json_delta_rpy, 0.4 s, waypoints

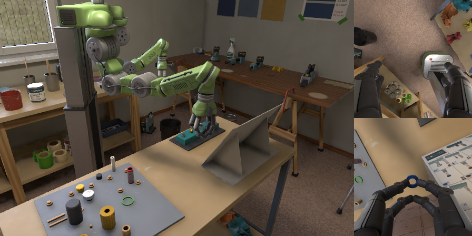R 516 -486 230, -1 0 -100, 95 31 -1, 14, tips 19 -14 146, 18 15 147, -18 6 143, -18 -6 143. L 345 400 168, 0 0 -100, 0 -100 0, 126, tips 18 74 147, 18 -74 147, -18 -74 147, -18 74 147. Base. Camera 358 -1406 751, 5 90 -44, 100 -4 2

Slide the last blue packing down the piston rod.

{"right": {"position": {"x": 86.1, "y": 113.3, "z": 26.8}, "rotation": {"roll": 0.1, "pitch": -0.5, "yaw": -0.2}, "grip": 0.00, "thumb": {"thumb_x": 0.0, "thumb_y": 13.9, "thumb_z": -6.0}, "index": {"index_x": 0.0, "index_y": -20.9, "index_z": -9.2}, "middle": {"middle_x": 0.0, "middle_y": -8.7, "middle_z": -3.9}, "ring": {"ring_x": 0.0, "ring_y": 8.7, "ring_z": -3.9}}, "left": {"position": {"x": 0.0, "y": 0.3, "z": -0.1}, "rotation": {"roll": -0.1, "pitch": 0.0, "yaw": 0.0}}, "base": {"forward": 0.1, "left": 0.0, "turn_left": 0.0}}
